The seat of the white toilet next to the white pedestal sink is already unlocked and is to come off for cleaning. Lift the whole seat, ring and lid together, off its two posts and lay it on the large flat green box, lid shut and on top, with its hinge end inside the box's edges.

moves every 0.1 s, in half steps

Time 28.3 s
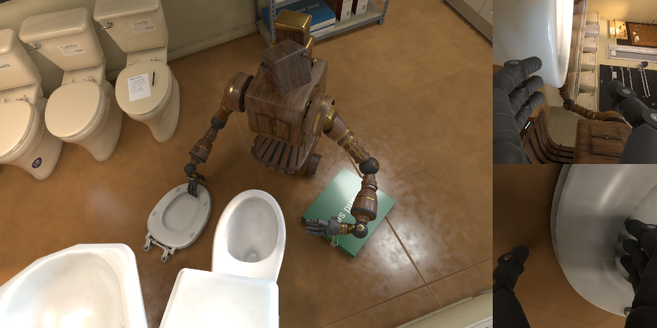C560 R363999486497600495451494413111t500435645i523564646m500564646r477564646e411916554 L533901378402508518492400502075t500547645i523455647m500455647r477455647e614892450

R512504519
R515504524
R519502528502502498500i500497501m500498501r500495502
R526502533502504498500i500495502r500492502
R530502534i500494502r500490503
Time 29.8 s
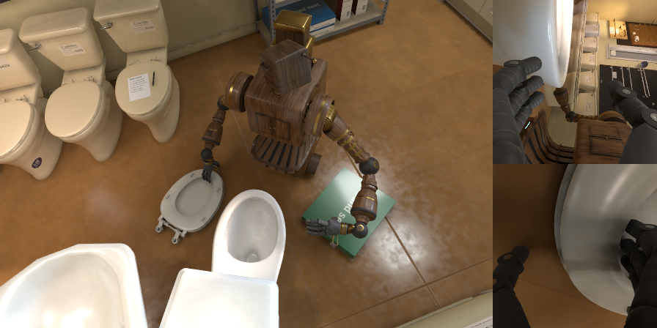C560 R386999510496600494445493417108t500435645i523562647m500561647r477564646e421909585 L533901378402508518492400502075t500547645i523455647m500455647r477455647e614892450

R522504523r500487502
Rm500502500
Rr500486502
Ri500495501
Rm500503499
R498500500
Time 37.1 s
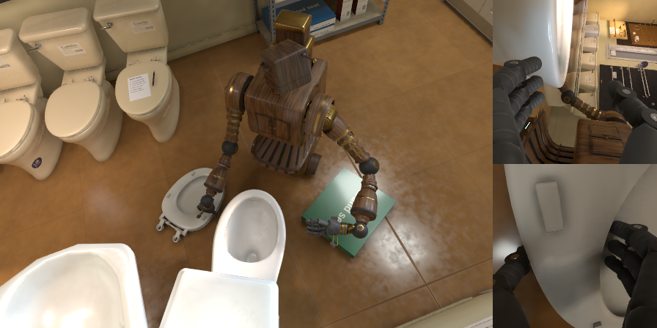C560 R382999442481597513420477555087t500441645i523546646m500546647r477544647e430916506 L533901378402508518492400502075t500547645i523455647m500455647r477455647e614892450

Rt500516501i500495501m500495500r500495500
Rt500526500i500490500m500490500r500490500
Rt500533497i500485499m500486499r500486499
hold
Rt500531496i500486499m500487499r500487498
Rr500488499
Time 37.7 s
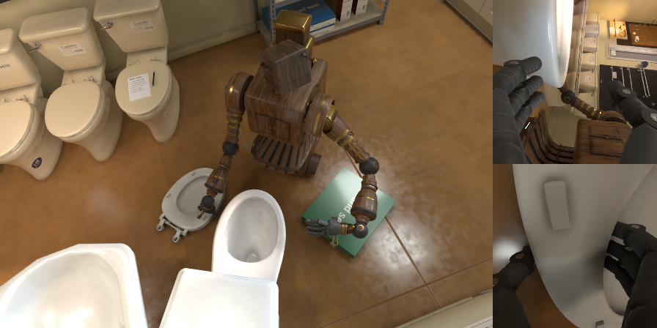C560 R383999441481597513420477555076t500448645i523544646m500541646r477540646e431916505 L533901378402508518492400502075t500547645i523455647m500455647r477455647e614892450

Ri500485499m500489500r500490500
hold
hold
R495506506497500494500
R498506504495500491500
R498508504495498491500
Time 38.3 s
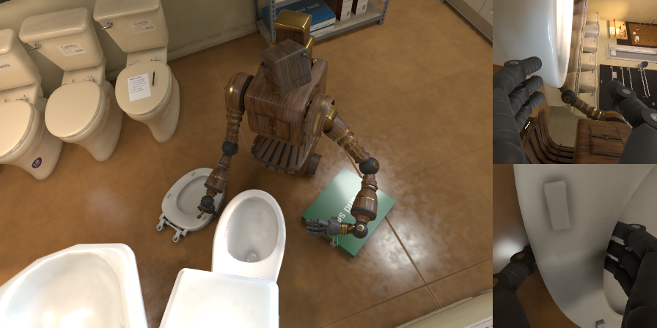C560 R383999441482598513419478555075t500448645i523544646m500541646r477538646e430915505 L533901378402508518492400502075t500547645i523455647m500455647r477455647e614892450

R498510504493498491500
hold
hold
R498506504
R498502504495500491500
R495494506493500489500
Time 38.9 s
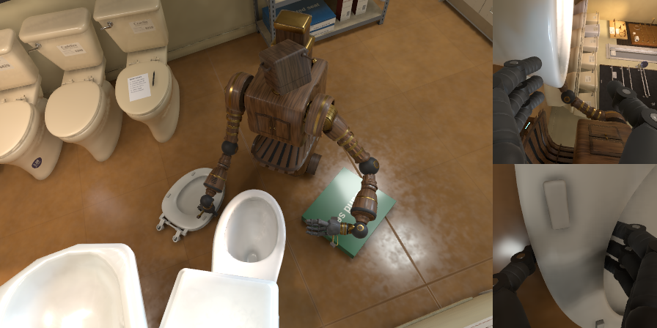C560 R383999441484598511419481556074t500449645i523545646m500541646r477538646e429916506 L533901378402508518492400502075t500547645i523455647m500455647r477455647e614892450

R495486506491498489500
R496474504491498489500
R496464502491500487500
R496454502490500485500t500527497i500483498m500489499r500493499
R498446500488500485500
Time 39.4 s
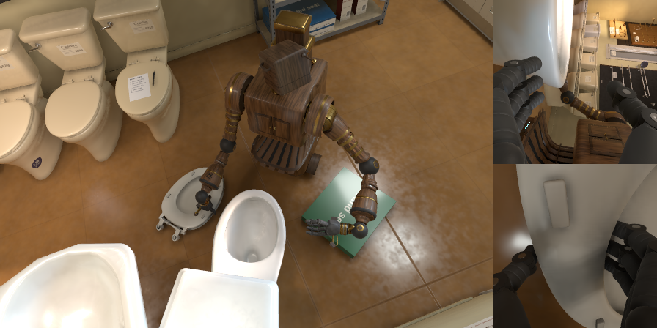C560 R383995442495600505417493556073t500451645i523545647m500541647r477537646e426917512 L533901378402509518492400502075t500547645i523455647m500455647r477455647e614892450

R498440500486500484500
R496426500486500482500
R494420499486500482500
R494424499486500480500
R494426501486500480500
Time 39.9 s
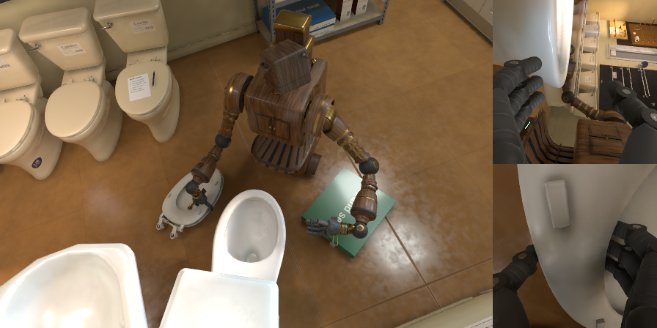C560 R382980442512599493418513556072t500451645i523546647m500541647r477538646e418917521 L533901378402509518492400502075t500547645i523455647m500455647r477455647e614892450

R494426501486500482500
R496432502486500482500t500525497i500480498m500487499r500490499
R494440501488500485500
R494448501489500487500
R496454502491500489500
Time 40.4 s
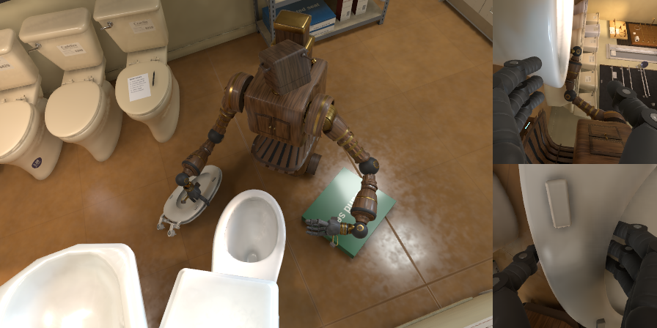C560 R381965443529594481423535553072t500452645i523546647m500542647r477538646e408914528 L533901378402509518492400502075t500547645i523455647m500455647r477455647e614892450

R496466502493500491500
R498476500494500495500
R498484500
R500488500
hold
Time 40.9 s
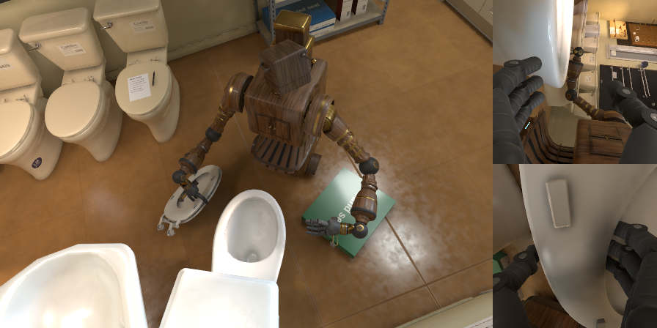C560 R381959443535591476425543551072t500452645i523547647m500542647r477539646e405912530 L533901378402509518492400502075t500547645i523455647m500455647r477455647e614892450

hold
R498482502498500498500
R496474502495500493500
R496462502493500491500
R496456504489500489500
R494452503488500485500
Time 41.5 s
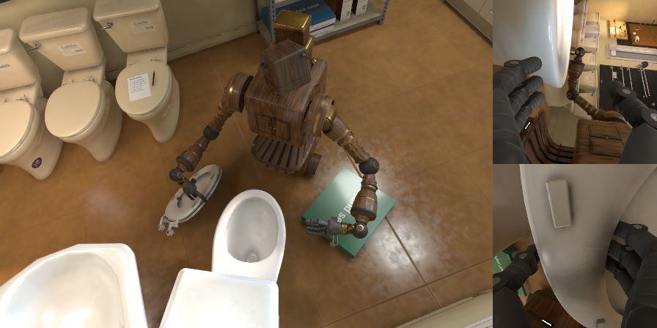C560 R380954443542586472429551549072t500453645i523547647m500543647r477539647e401910532 L533901378402509518492400502075t500547645i523455647m500455647r477455647e614892450

R491450505488500483500
R491446505486500482500t500523497m500485498
R491446505484500480500
R493450505484500480500
R493454505486500480500
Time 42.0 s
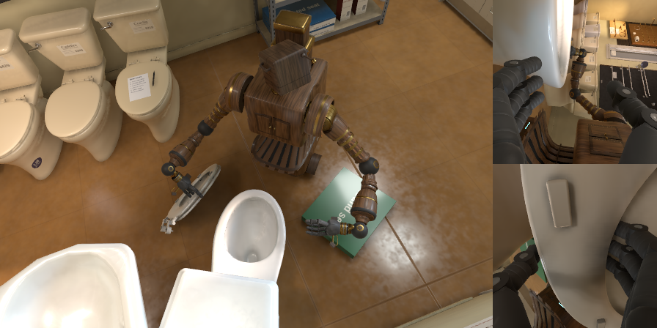C560 R379943444556574462439568542072t500453645i523547647m500543647r477539647e393905538 L533901378402509518492400502075t500547645i523455647m500455647r477455647e614892450

R491456507486500482500
R489458507488500485500
R489464507489500487500
R489466507491500489500
R487468509493500493500
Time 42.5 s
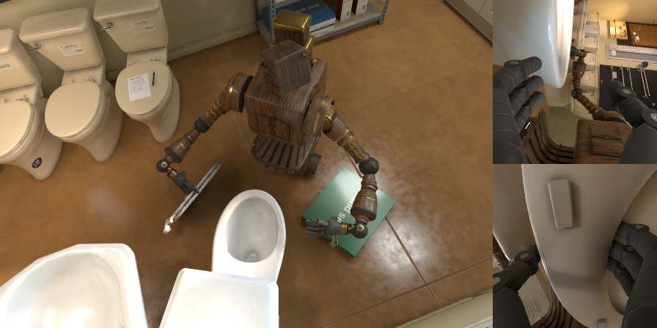C560 R377934446567559455452581534072t500454645i523548646m500544646r477540647e389901540 L533901378402509518492400502075t500547645i523455647m500455647r477455647e614892450

R487470509494500495500t500523497i500481499m500486499
R485474510
R485478510
R487482511
R489486509
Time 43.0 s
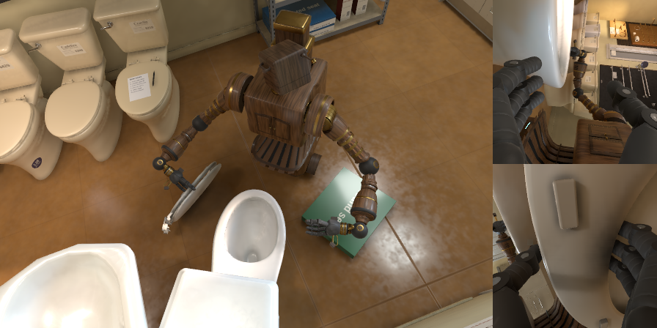C560 R373930448570553452457585531074t500455645i523551647m500546647r477542647e387899542 L533901378402509518492400502075t500547645i523455647m500455647r477455647e614892450

R489488507
R491488507
hold
hold
R498492502
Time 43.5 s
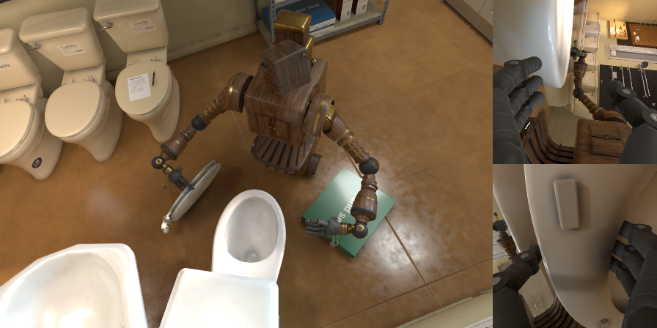C560 R371929449570553452457585530074t500455645i523551647m500547647r477542647e386898542 L533901378402509518492400502075t500547645i523455647m500455647r477455647e614892450

hold
R498490502
R498488502
R500482502
R500476502
R500466504500498504500
R500458504496498500500
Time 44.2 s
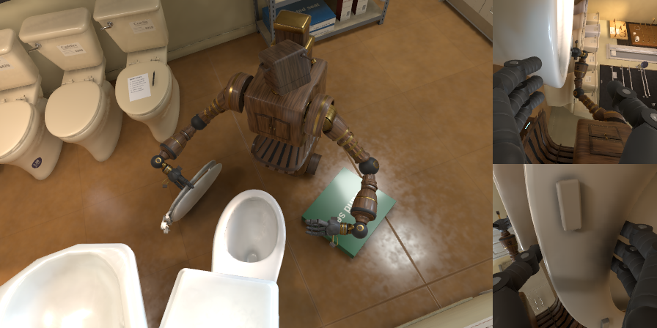C560 R372926450571552452458586529075t500455645i523552647m500548647r477544647e385898543 L533901378402509518491400502075t500547645i523455647m500455647r477455647e614892450

R499452506494498495500
R497448508493498491500
R497442508491500489500
R497438508487500486500
R499436510486498482500
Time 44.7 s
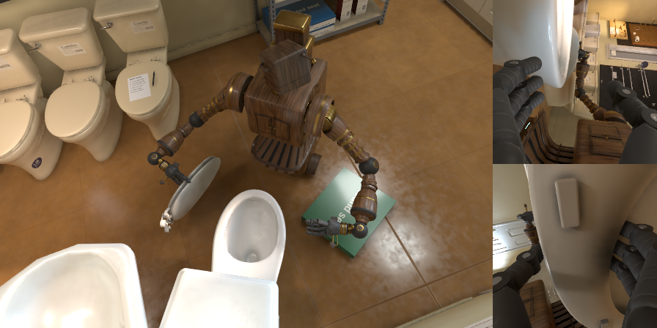C560 R371913451578535449471593520073t500457645i523553647m500548647r477544647e383894546 L533901378402509518492400502075t500547645i523455647m500455647r477455647e614892450

R499436510486498480500
R499436508486498480500
R499438508486498482500
R499444508486498484500
R499454506488498485500
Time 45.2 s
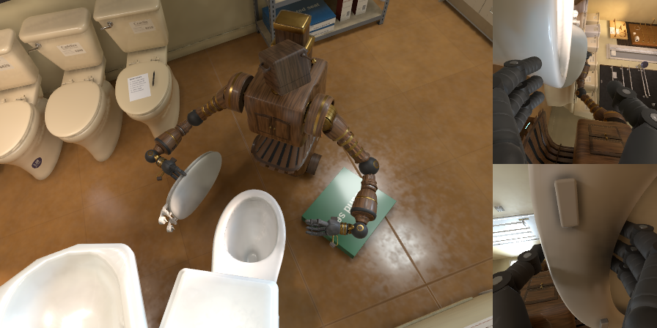C560 R371900453584514447489599508072t500458645i523553646m500548646r477544647e381892547 L533901378402509518492400502075t500547645i523455647m500455647r477455647e614892450

R500460504491500487500
R500468504493500491500
R502476504493500493500
hold
hold
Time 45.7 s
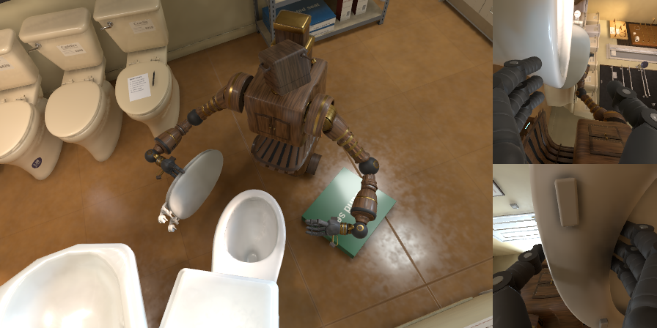C560 R371896454584506446495600504072t500459645i523553646m500548646r477544647e381892548 L533901378402509518492400502075t500547645i523455647m500455647r477455647e614892450

hold
R500488500
R500486500
R502482500 L502492502
R502472500e500486496 L502480502e502482500
R502460502496500498500e502470496 L502470500e500468500
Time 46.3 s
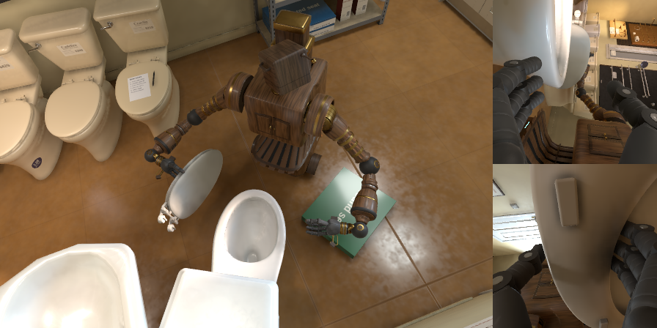C560 R371895454584506447495600504072t500459645i523553646m500549646r477545647e381891548 L533900378402509518492400502075t500547645i523455647m500455647r477455647e615891450

R502450502e502460498 L502460500e498460500
R502444502496500498500e500458500 L502452502e502456500
R500438502e496454500 L502446502e506452499
R500440502t500509498e496454502 L502450500e504454498
R502442500e498456500 L502456500e500458500
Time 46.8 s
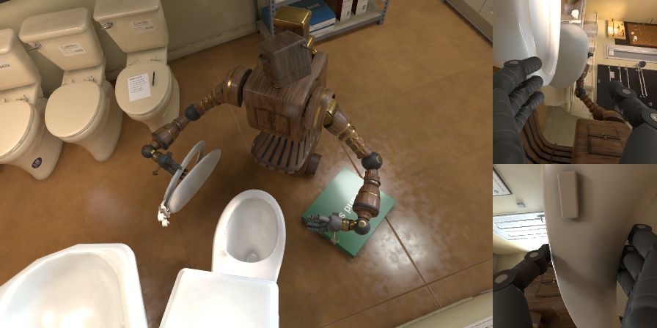C560 R371881454584504447497600502057t500467644i523549646m500543646r477537646e381879548 L533887378402509519491400502075t500547645i523455647m500455647r477455647e615878449

R504448500i500481500e500458500 L502460500e500460500
R502450500e500458500 L502458500e500460500
R502450500e498458500 L502458500e500460500
R500452500e498458500 L502460502e500460500
R498454502498500504500t500501500e498456500 L502460502e500460500
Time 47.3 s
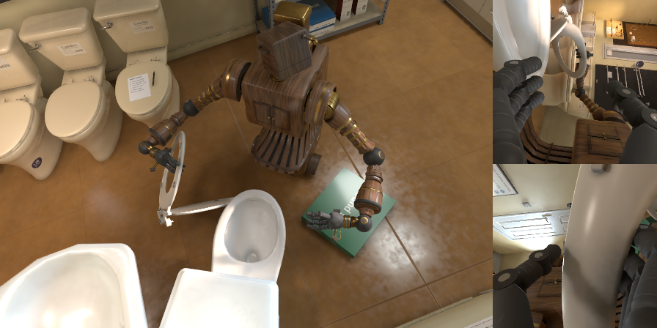C560 R371871453585502447499600503046t500475642i523552646m500539646r477529645e381868547 L533876378402509518491400502075t500547645i523455647m500455647r477455647e615867449

R502498502500500500500e502498498 L502500500e498498500
Rt500512497i500471498m500484498r500487498e500520502 Le500520500
Rt500513496i500476498r500484498 L500506500
Rm500487498
Rt500508497
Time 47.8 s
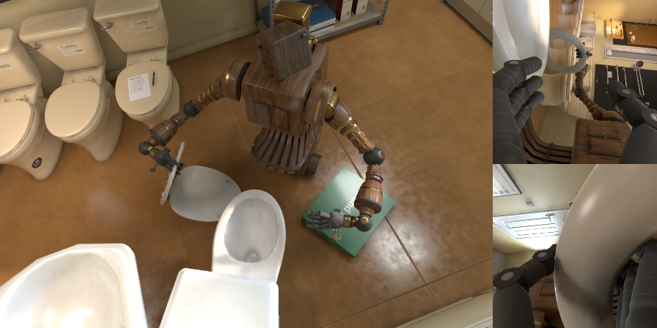C560 R371870454585500447502600503026t500477642i523540645m500522644r477518644e381869547 L533875378402509519492400502075t500547645i523455647m500455647r477455647e615867449

Rt500511496
R502482496m500497500
R504480498
hold
Rt500507498
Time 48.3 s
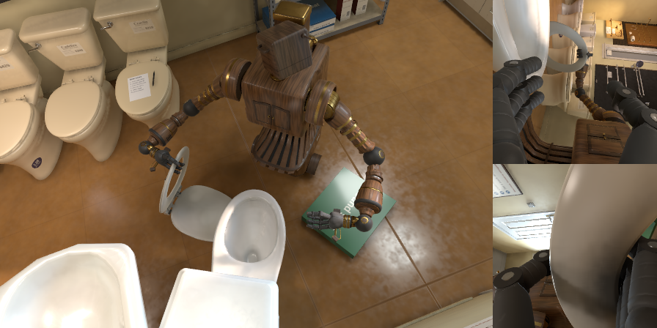C560 R371869453585499447502600501023t500481641i523528645m500522644r477520644e381869547 L533876378402509518492400502075t500547645i523455647m500455647r477455647e615867449

R500490502
Ri500491499
Rr500497500
Rr500499500
R502488504i500488498
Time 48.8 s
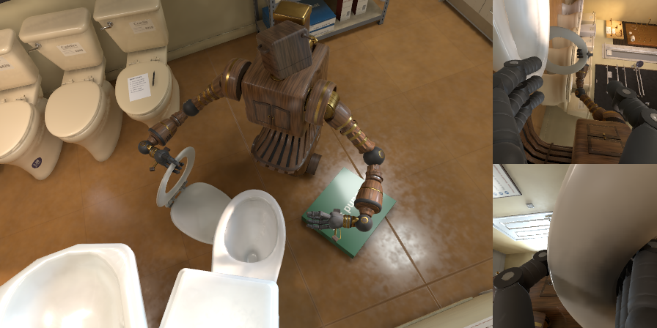C560 R371869454584501446501600503024t500480641i523529645m500522644r477517644e381868547 L533876378402509518492400502075t500547645i523455647m500455647r477455647e615867449

R499484506r500501500
R497480508i500488499r500498500
R495478509
R493478511
R493478511i500488499r500499500
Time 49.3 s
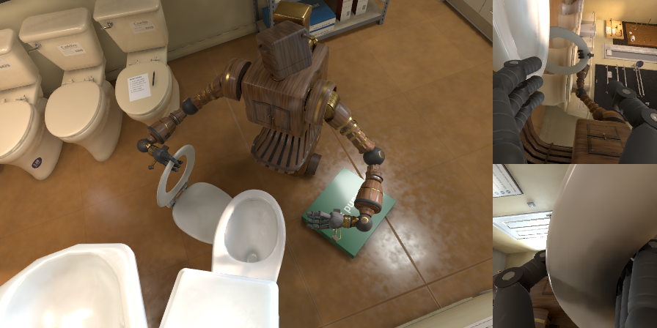C560 R369867456584500446502600502022t500482641i523529645m500522645r477516644e380867549 L533876378402509518492400502075t500547645i523455647m500455647r477455647e615867449

R495478511
R494476513
R492476515
R492474515499498510500
R492472517499498512500
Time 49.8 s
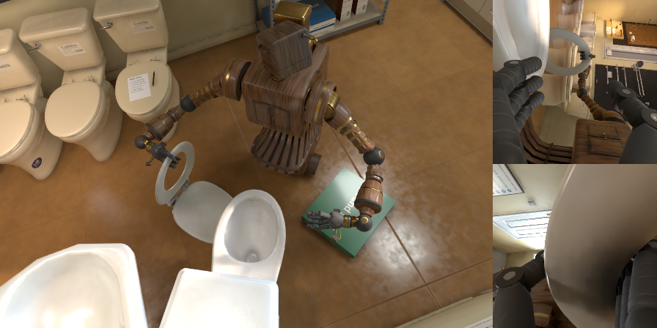C560 R367863459585501447501600502021t500483641i523529645m500522644r477516644e378863552 L533876378402509518491400502075t500547645i523455647m500455647r477455647e615867449

R490470519
R490470521499498508500
R492470519499498508500
R492466519499498510500
R492464521
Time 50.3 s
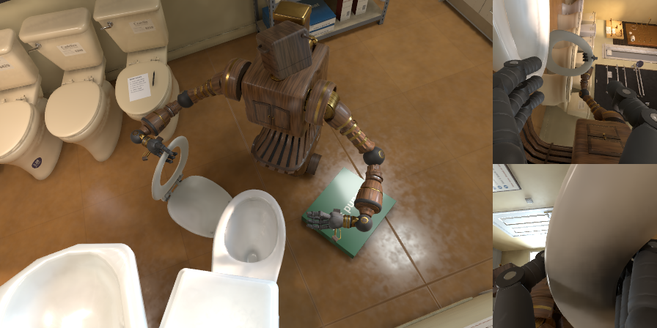C560 R364858464585504448497600502021t500483641i523529645m500522644r477516644e375858556 L533876378402509518491400502075t500547645i523455647m500455647r477455647e615867449

R494462521495498507500
R494462521
R494460519497498506500
R496460518
R496460514
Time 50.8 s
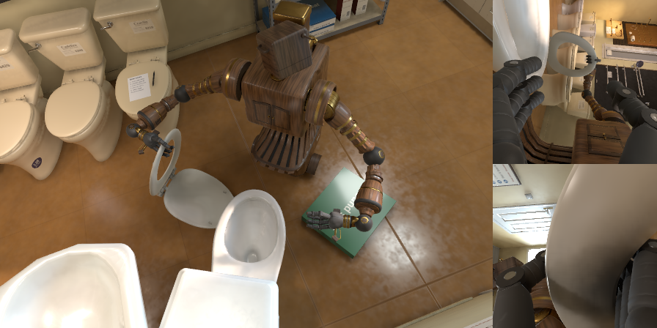C560 R362850470586505449495600501021t500483641i523529645m500522644r477516644e372851560 L533876378402509518491400502075t500547645i523455647m500455647r477455647e615867449

R497460512
R497460512
R499462510
R499464510
R499466510
